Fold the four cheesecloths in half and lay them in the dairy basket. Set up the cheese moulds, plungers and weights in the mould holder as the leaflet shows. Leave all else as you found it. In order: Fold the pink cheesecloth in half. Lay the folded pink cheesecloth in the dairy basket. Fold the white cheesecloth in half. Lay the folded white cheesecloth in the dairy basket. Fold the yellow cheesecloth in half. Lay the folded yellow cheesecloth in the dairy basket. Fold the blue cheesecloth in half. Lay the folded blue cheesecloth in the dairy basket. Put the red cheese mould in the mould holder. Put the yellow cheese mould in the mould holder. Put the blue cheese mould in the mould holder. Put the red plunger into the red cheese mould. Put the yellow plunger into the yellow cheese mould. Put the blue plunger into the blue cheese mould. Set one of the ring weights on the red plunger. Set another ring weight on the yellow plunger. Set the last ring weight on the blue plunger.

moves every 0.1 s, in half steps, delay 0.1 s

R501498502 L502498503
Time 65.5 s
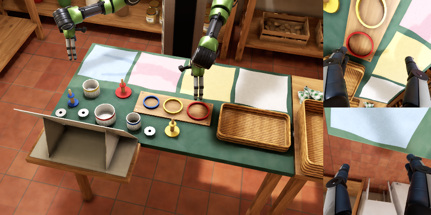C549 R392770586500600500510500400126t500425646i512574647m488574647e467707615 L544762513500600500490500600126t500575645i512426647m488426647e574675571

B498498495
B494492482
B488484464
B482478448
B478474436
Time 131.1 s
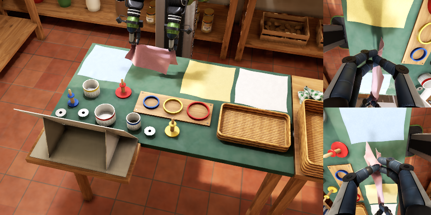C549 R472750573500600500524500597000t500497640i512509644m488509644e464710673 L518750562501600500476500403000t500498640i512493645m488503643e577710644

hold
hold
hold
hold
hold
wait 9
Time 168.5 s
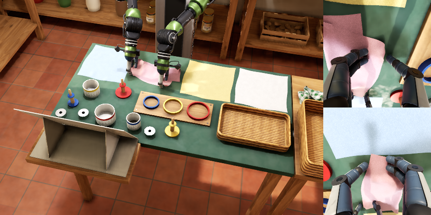C549 R468789567500600500523500597040t500471646i512528647m488527647e465710668 L507789544500600500476500403040t500530645i512472647m488472647e563709627

hold
Rm500501500
hold
hold
R502504506t500505500i500495500m500496501 L501504504t500496500i500505500m500505500
R503504508 L503504508
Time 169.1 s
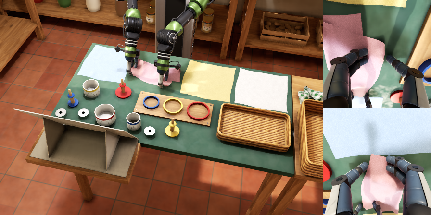C549 R468789567500600500523500597040t500471646i512528647m488528646e465710667 L507789544500600500476500403040t500529645i512472646m488472646e563709626

R503504510t500505500i500495500m500496500 L503504510t500496500
R503504510t500505500i500495500m500495500 L503504510t500496500i500505500m500504500
R503504510t500505500i500495500m500495500 L503504510t500496500i500504500m500504500
R503504510t500505500i500495500 L503504510t500496500i500504500m500504500
R503504510t500505500i500495500m500496500 L503504510t500496501i500504501m500504501
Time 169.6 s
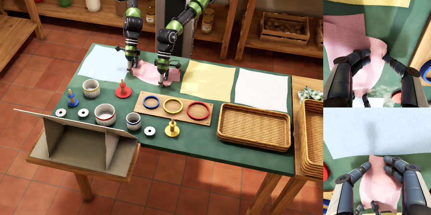C549 R468789569500600500523500597026t500479646i512522647m488521646e465710669 L507789546500600500476500403028t500523645i512478646m488479646e563709627

R503504510t500505500i500495500m500496500 L503504510t500496501i500504501m500504501
R503504510t500506500i500495500m500496501 L503504510t500496500i500504500m500504500
R504504512t500506500i500495500m500496501 L503504510t500494499i500504500m500504500
R504504512t500506499i500495500m500496500 L504504512i500504500m500504500
R504504512t500506500i500495500m500495500 L504504512t500495500i500504501m500504501
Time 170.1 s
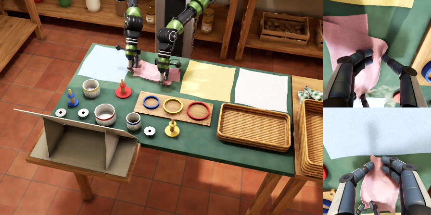C549 R468789570500600500523500597013t500486646i512516647m488516646e464710670 L508789547500600500476500403016t500517645i512484646m488485646e564710629

R504504512t500506500i500495500m500495500 L504504512t500496500i500504500m500504500
R504504512t500506500i500495500 L504504512t500495500i500504500m500504500
Rt500507499i500495500m500495500 Lt500495500i500504500m500504500
Rt500507499i500495500m500495500 L503504508t500495500i500503501m500504501
Rt500507499i500495500m500495500 Lt500495500i500503501
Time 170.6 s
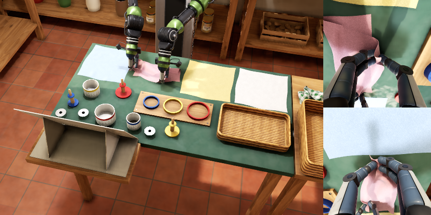C549 R469789571500600499523501597001t500491646i512509647m488509646e464710672 L508789549500600500476500403003t500511645i512490646m488491646e565710630

Rt500502499i500495500m500495500 Lt500495500i500504500m500504500
R500506507i500494500m500494500 Lt500494500i500505500m500505500
Ri500494499m500494499 Lt500494500i500505500m500506500
Rt500510496i500494497m500494497 Lt500493499i500506500m500504499
Rt500523488i500485492m500485492 L502506503502500499500t500497498i500507499m500502498
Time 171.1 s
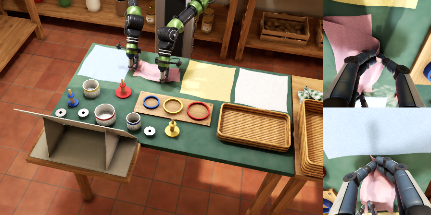C549 R469789572500600499523501597000t500490647i512504648m488506647e464710672 L508789549500600499476499403000t500508647i512493648m488493648e565710630

Rt500533479i500477486m500477486 Lt500489495i500507497m500509496
Rt500535476i500475485m500474485 Lt500476487i500517491m500519491
Ri500476485 Lt500466478i500525485m500527486
L502506503t500464474i500527483m500530483
Lt500465475
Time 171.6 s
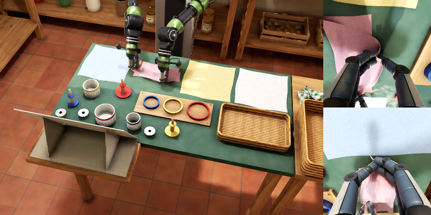C549 R469789572500600500523500597000t500495645i512502646m488505646e464710672 L508789549500600500476500403000t500506647i512495647m488494647e565710630

Li500526484
hold
L502504503
R501500504 L505500506
R501496504 L506496508
R501492504 L507490510
R504488505 L508484511m500527484
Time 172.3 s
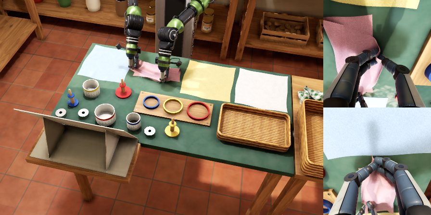C549 R469789572500600500523500597000t500495645i512502645m488505646e464710672 L509789550500600500476500403000t500506646i512496646m488496647e566710631

R504484505t500531478 L510480513
R504482505 L508476514
R504480505 L508476514t500467477
R502480503 L508474514
R502480503 L510476513
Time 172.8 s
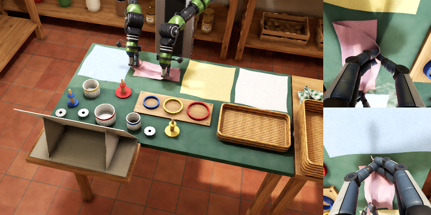C549 R469786573500600500523500597000t500495645i512502645m488505646e464710674 L510785552500600500476500403000t500504645i512496646m488497646e568710633

R502480503 L510476513
R502480503 L510476513
R502480503 L508476514
R502482503 L508478514
R501484504502502499500 L507480512
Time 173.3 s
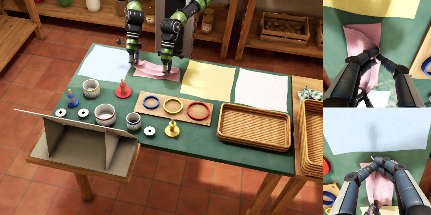C549 R470782573500600500523500597000t500495645i512502645m488505646e464710675 L512780554500600500476500403000t500504645i512496646m488497646e570710636

R502486503 L506484508500498500500
R501488504 L505486506
hold
hold
R501498502
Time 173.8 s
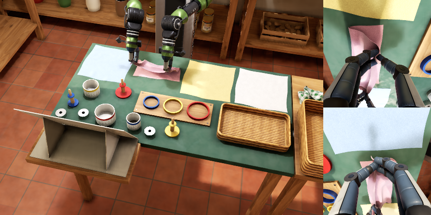C549 R470780574501600500524499597000t500495645i512502645m488505646e464710675 L513778555500600500477500403000t500504645i512496646m488497646e572710638

hold
hold
R504486502 L506486508
R508470504 L510472513
R510458507 L513460518
R512454509 L516458521
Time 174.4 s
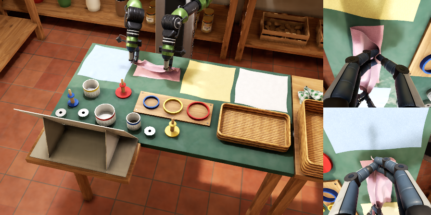C549 R470778573501600500524500597000t500495645i512502645m488504646e464710675 L513776556500600500477500403000t500504645i512496646m488497646e572711639

R512454509 L516456521
R513454508501498502500 L516458521
R513454508 L516460521
R513456510 L516460521
R513458510500500500500 L517462522
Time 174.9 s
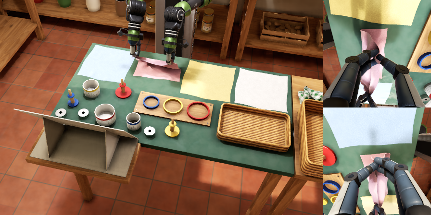C549 R472769575500600501523499597000t500495645i512502645m488505646e463710677 L516768560500600500477500403000t500504645i512496646m488497646e576710643

R512460513 L515464524
R514462515 L516466525
R514466515 L516470525
R514470515 L516472525
R512474516 L514476525
